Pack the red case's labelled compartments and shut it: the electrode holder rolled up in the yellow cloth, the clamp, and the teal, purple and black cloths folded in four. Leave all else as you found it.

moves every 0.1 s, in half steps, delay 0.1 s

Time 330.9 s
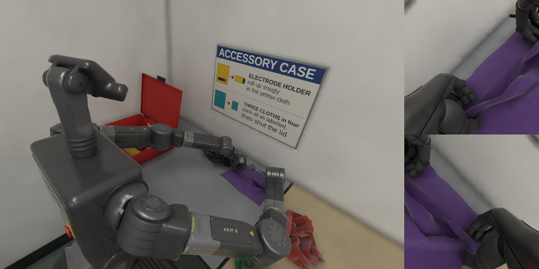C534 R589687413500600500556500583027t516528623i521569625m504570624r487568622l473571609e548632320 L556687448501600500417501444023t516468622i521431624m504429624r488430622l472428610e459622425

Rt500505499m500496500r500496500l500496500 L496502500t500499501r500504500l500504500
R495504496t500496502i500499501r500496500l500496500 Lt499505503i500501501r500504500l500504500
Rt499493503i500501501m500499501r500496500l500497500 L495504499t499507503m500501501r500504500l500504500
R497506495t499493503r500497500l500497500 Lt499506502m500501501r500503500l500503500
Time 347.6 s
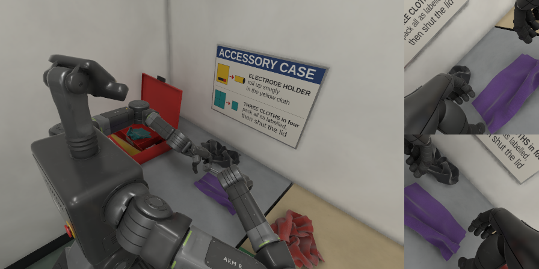C534 R540658383503600503555496583049t515515625i521579626m504579625r487580621l473582609e547621286 L506658417503600503417504444049t515486624i521421626m504421625r488420622l472419609e428611459

hold
hold
R497496499
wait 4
R501498497 L501500497500506500500i500499500m500499500r500499500l500499500
R504496495498498501500 L505504497500512500500t500501500l500498500
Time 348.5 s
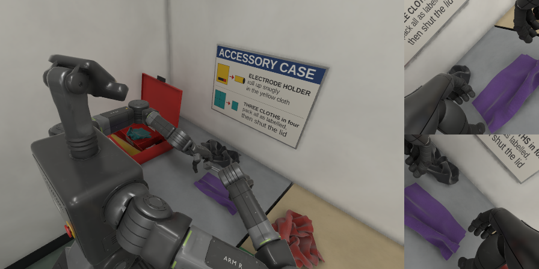C534 R540658383503600503555496583049t515515625i521579626m504579625r487580621l473582609e547621286 L506658417503600503417504444050t515485624i521421626m504421625r488420622l472419609e428611459

R509494495498496501500 L510506497500518500500i500499500m500499500r500499500
R510492494498496501500 L512506497500522500500t500502500i500498500m500498500r500498500
R514492492498496504500 L515508498500526500500l500499500
R515492491498494504500 L517510497500530500500t500502500i500498500m500498500r500498500l500498500
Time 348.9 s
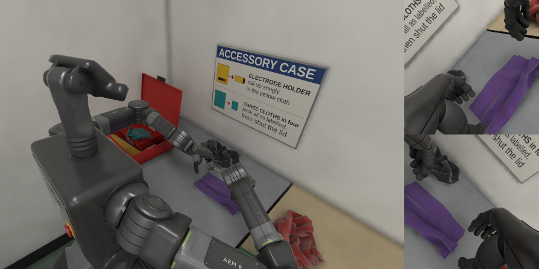C534 R542657382501600501553498584049t515515625i521579626m504579625r487580621l473582609e547619284 L509659416503600502410503456052t515487624i521419626m504419625r487419622l472417609e427611459

R514492489497494502500 L517510494500530500500
R514492489497494502500 L517508494500530500500t500502500i500498500m500499500r500498500e498498501
R515492491498494501500 L517508494498530501500i500499500m500499500r500499500e500498500
R515492491499494503500 L519508496497530499500t500502500i500498500m500498500r500498500l500499500e500498500
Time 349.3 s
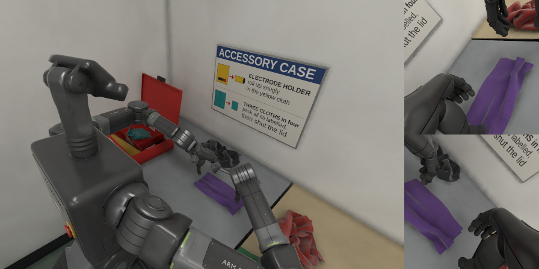C534 R545656380499600499550501586049t515515625i521579626m504579625r487580621l473582609e546617281 L513662415502600502403503475055t515488624i521418626m504418625r487417622l472415609e426612459

R513492490498496504500 L519510496499530498500i500499500r500499500
R514490489497496502500 L517508497500530500500t500502500i500498500m500498500r500498500l500499500
R514492489497494502500 L517508494500530500500r500499500l500499500
R515492491497494502500 L517508494500530500500t500502500m500498500r500498500l500498500
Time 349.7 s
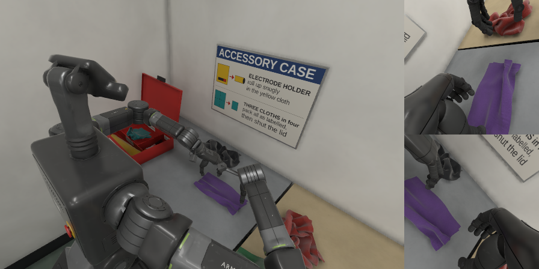C534 R549655378497600498547503588049t515515625i521579626m504579625r487580621l473582609e546615279 L517664414502600501400502496059t515490624i521416626m504416625r487416622l472414609e426612459

R514492492497494502500 L517510494500530500500i500499500r500499500
R515490491498494501500 L519508496500530500500t500502500i500498500r500498500l501498500
R514492489499494503500 L519508496500530500500r500499500l501500500
R514492489498496504500 L519508496497530499500m500499500r500498500l500499500
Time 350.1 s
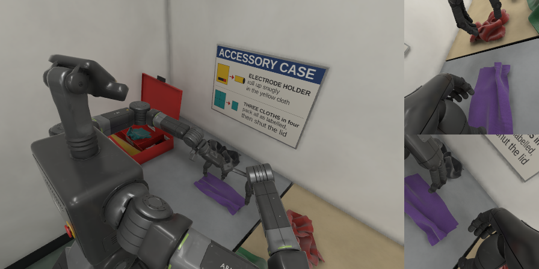C534 R553653375496600495542506590049t515515625i521579626m504579625r487580621l473582609e545613277 L522666413502600501402501521063t515492624i521414626m504414625r487413622l472411609e429612457

R513492490497496502500 L517508494497530499500t500501500i500499500r500499500
R514490492497494502500 L517510494500530500500t500502500i500498500m500498500r500498500l500501501
R515492491497494502500 L516514495500530500500r500499500l501500500
R515492491498494504500 L517518494500530500500l500499500
